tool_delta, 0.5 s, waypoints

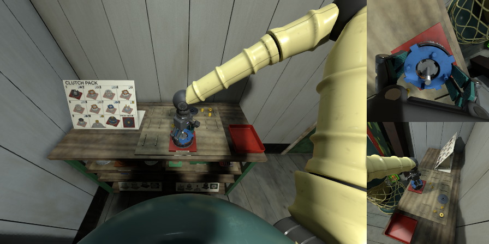R -1 523 422, 0 100 1, -71 0 -70, 98. Base. Head -5 45. Camera 1395, 0 71 71, 100 0 0

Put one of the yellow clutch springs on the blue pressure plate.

R500498491500500500510 B500500500
